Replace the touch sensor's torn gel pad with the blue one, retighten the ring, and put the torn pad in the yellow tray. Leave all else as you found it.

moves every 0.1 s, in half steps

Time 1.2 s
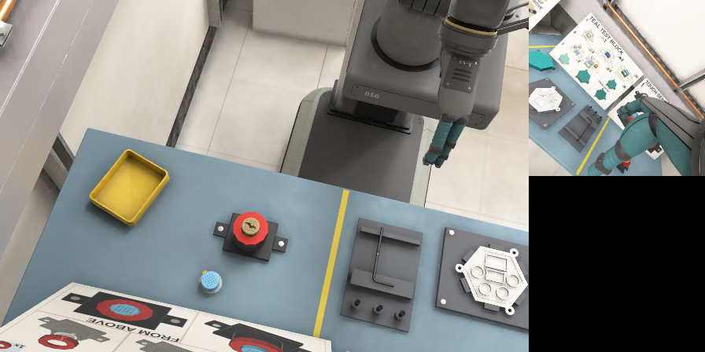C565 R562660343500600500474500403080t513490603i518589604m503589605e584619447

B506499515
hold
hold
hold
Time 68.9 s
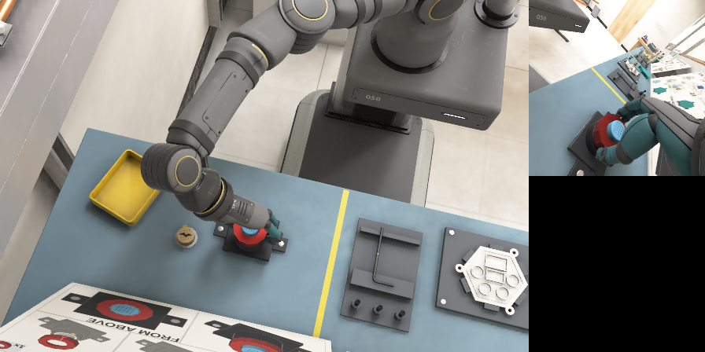C565 R499717329500600500596500472049t513509604i518571605m503570605e518671398

R500500500500516500500t503542487i499473494m501484496
R500500500500550500500t503540488i499474495m501484497
R500500500500586500500t503536490i499477496m501486497e467468612
R500500500500616500500t502532493i498480497m500488498
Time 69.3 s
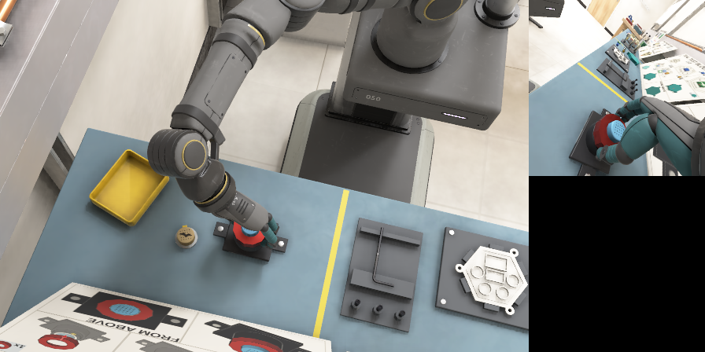C565 R499717329499600501583501445048t513509605i519570605m504570605e515668406

R500500500498630499500t502526495i498484498m500490498
R500500500498638499500t501521497i499487499m500491499
R501500498498640499500t500518497i499489499m501493499
R501502498498640499500t500517498i499490499
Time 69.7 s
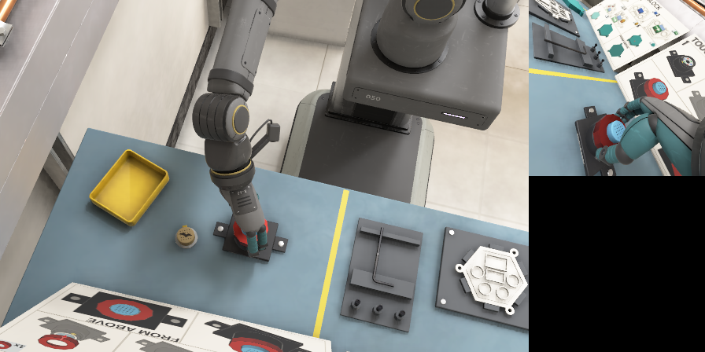C565 R499717329500600501529501404049t513508605i518570605m503570605e516653424

R502504501498634499500t500519498i499489499
R502504501500624500500t502525496i499486499m500491499
R499504502500614500500t503532493i499482497m500489498e645396401
R497502501499608502500t505533492i499480497m500487498
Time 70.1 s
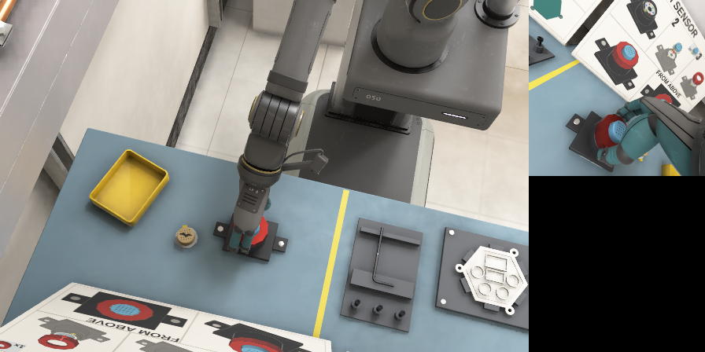C565 R500717329501600501451501413048t511509604i518570605m503570605e537630415

R497500501499606502500t505533491i499479496m501486497e617464411
R498498499499608502500t504532492
R498498499499618502500t503530493i499480497m501487497
R498498499501628503500t502528494i499481498
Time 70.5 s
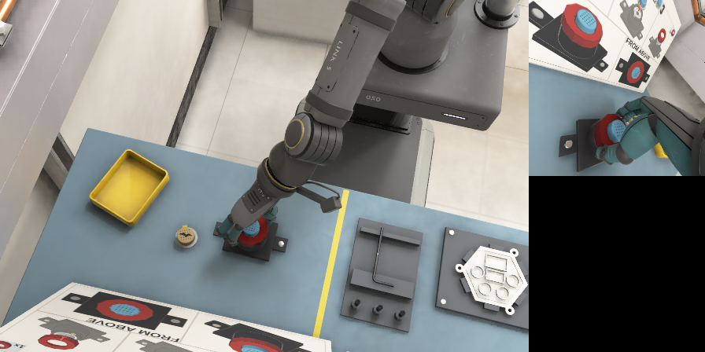C565 R499717329502600499408501460048t514509604i519571605m503570605e553626401

R498500499501636503500t501525495i498483498m500489498
R498500499503638503500t500523496i498485498m500490498
R500500500502640501500t500521497i498487499m500492499
R500500500502640501500t500520497i499489499e475586415
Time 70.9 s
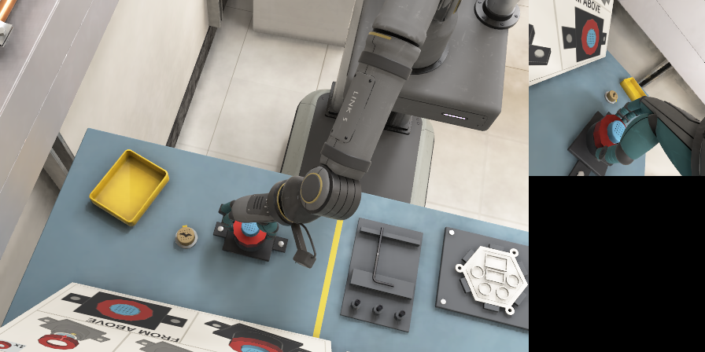C565 R499717329500600499407501538049t514508605i517570605m503569605e555633388

R502500501502640501500t500520497m501493499
R502500501503630499500t500522497i500488499m501492499
R502500501503602499500t501526495i499486498m501491498
R503500499501570498500t501519498i499489499m501493499
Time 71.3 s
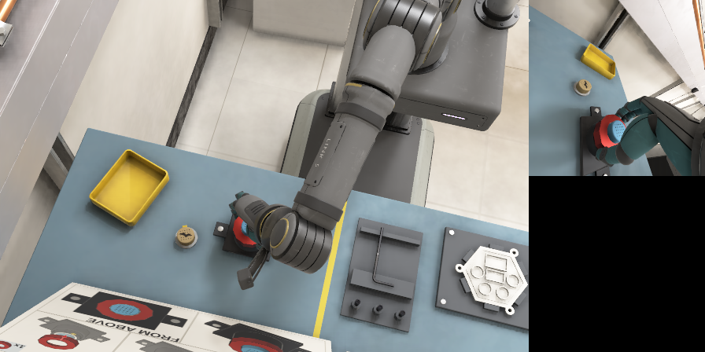C565 R499717329500600500454500589049t513508604i518570605m503570605e549650376

Rt501505500i499497500m500498500
R502500501500510500500t500499500i500501500m499500500
R502500501500482500500t500498500i500501500m500501500
R500500500500454500500t500498500i500501500m500502500
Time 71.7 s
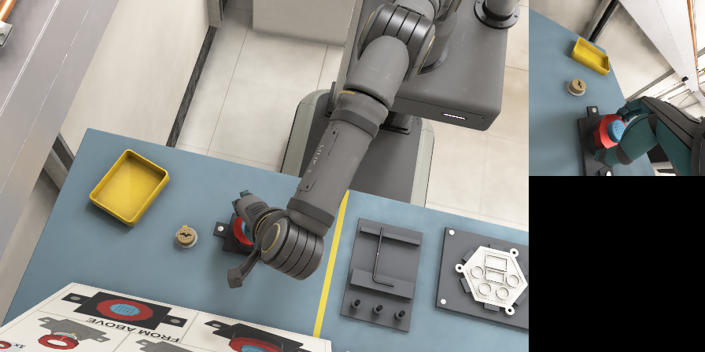C565 R499717329500600500459500591053t513506604i518572605m503571606e548654374

R500500500500414500500t500498500i500502500m500503500
R500498500500380500500t500494500i500506500m500506500
R500498500500358500500t499492500i500508500m500508500e531390581
R502498501500352500500t499494500i500505500
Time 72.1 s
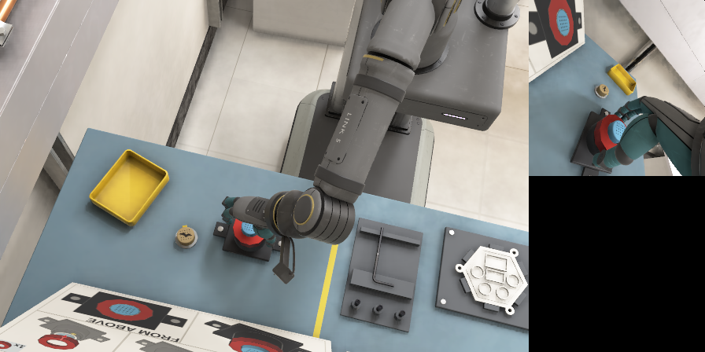C565 R499717329500600500411500546066t513500605i518579605m503578606e553639382

R502498501500350500500
R502498501500350500500
R502498501498354499500t500501500
R502500501498360499500
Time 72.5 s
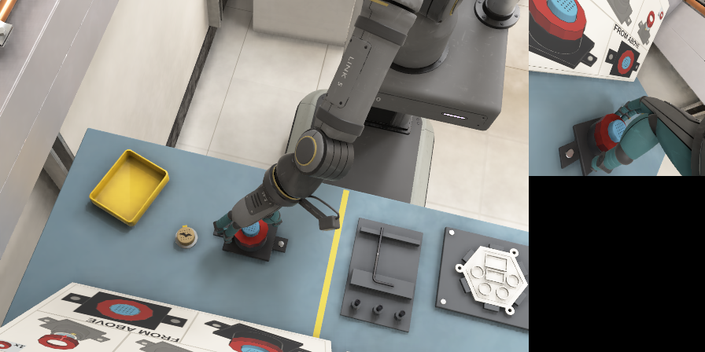C565 R500717329501600501407501462069t513498604i518579605m503580606e555627397

R500500500498372499500
R497500501497386501500e407512586
R494500499498394499500
R496498498498388499500
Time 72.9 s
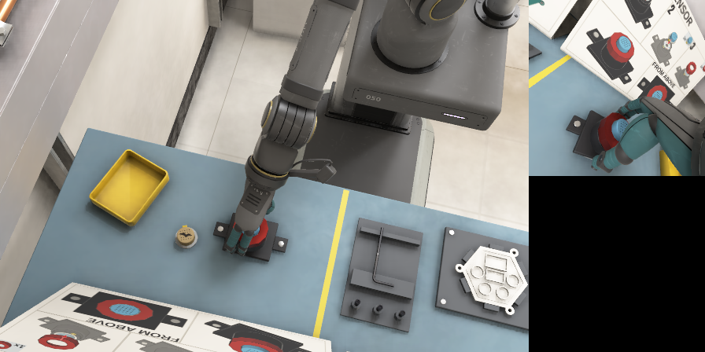C565 R500718330500600503451502413068t513499605i518579605m503580606e543628410

R494492498497374497500
R493486497494362498500
R489486500495354496500
R491492501495352496500
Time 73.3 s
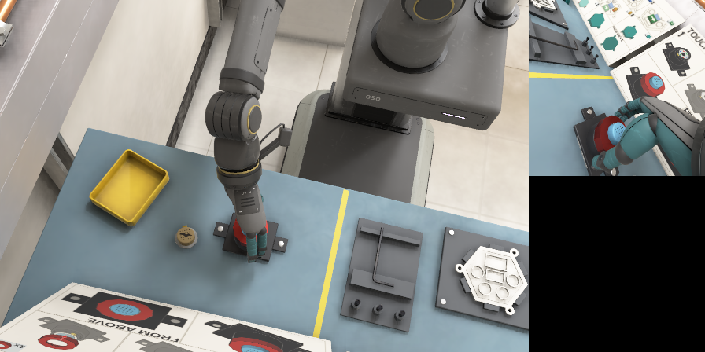C565 R500717329498600501528502404068t513499605i518579605m503580606e518649425

R493498501498350495500
R497502501500362496500
R499502502502378496500t500502500i500499500m500499500
R503502503502414496500t500505500i500496500m500496500
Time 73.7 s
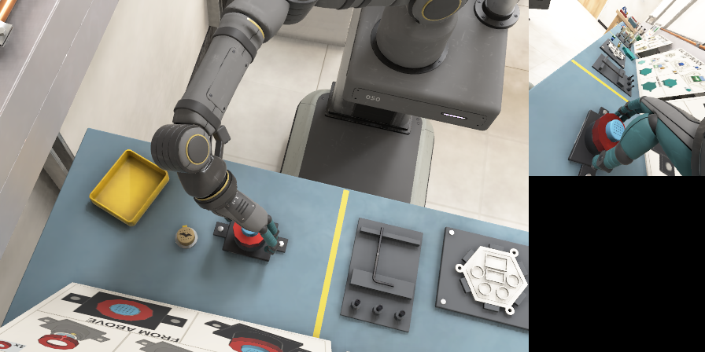C565 R499717329499600499587501451067t513500605i518579605m503580606e514667409

R501502503502450496500i500496500
Rt500505500i500495500m500496500
R499500502t500505500i500495500m500496500
Rt500505500m500495500
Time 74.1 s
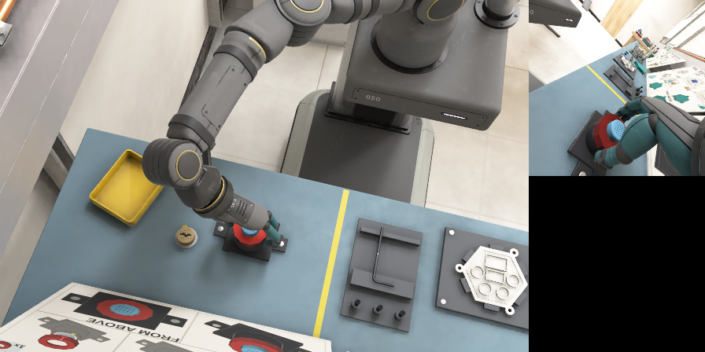C565 R499717329500600500593500464057t513505605i518574605m503575606e516670401

Rt500504500i500495500m500495500
Rt500499500i500495500m500495500
Rt500499500i500501500m500495500
R500500500500512500500i500501500m500498500
R499500502500544500500t501514499i500493499m500497499e479488559
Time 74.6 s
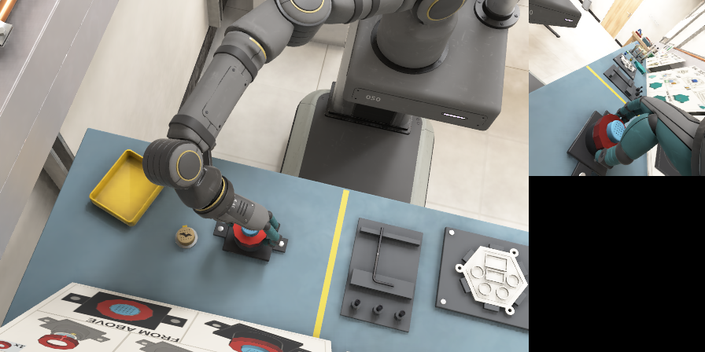C565 R499717329500600500593500463053t513505604i518572605m503570606e516670401

R499500502500580500500t502529495i499481497m501491497
R499498502500612500500t504541488i499473494m501486496
R500498500500632500500
R502498501500644500500t504541487i499471493m500484496
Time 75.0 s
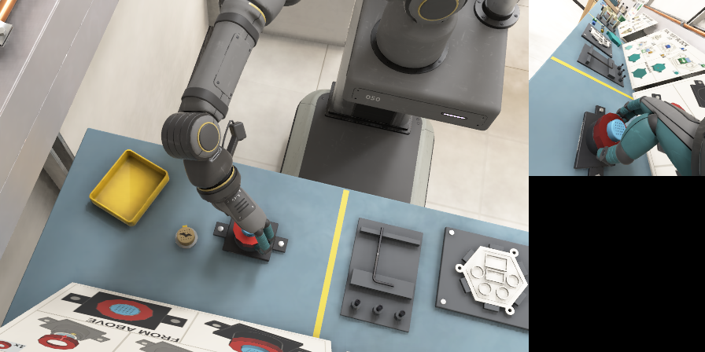C565 R499717329499600501561501420047t512509604i518570605m504569605e513663418

R504498502498648499500
R504502500498648499500t505541487
R504504502498640499500
R504502502498626499500
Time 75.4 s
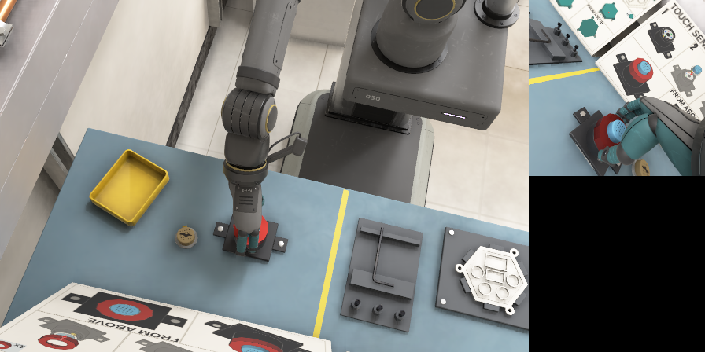C565 R499717329500600501490501400047t510509605i519569605m503568605e527638421

R502500501497612501500e648412398
R502500501499604502500
R502498501499608502500
R501498498499612502500t509541487m501485497
